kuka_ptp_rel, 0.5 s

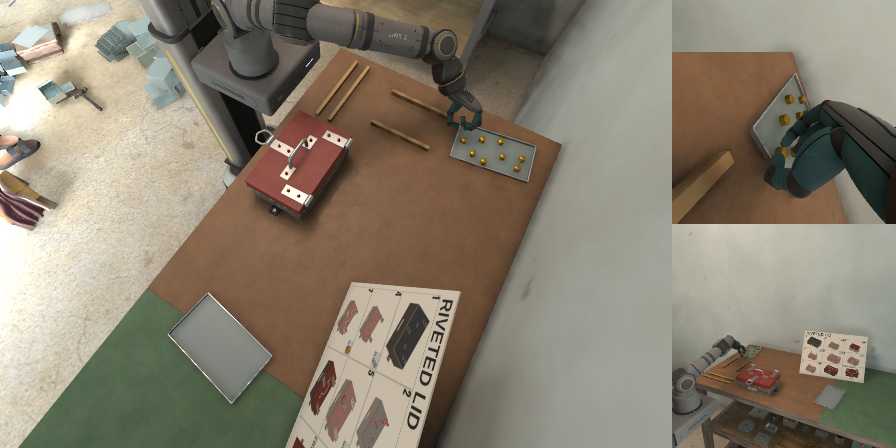R joints 22 64 59 72 -101 49 46, 683 69 19, 15 -32 -93, 98 18 10, 4, tips 15 27 90, 15 52 91, 5 36 62. Torso joints 501. Base. Camera 677 -536 702, -19 29 -94, 86 52 -1

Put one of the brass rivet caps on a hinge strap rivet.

PTP_REL {A1 -0.41, A2 0.59, A3 -0.97, A4 0.05, A5 -0.81, A6 -0.70, A7 1.14}
GRIP(3.8)
SET_index({index_x 0.0, index_y -0.9, index_z 0.0})
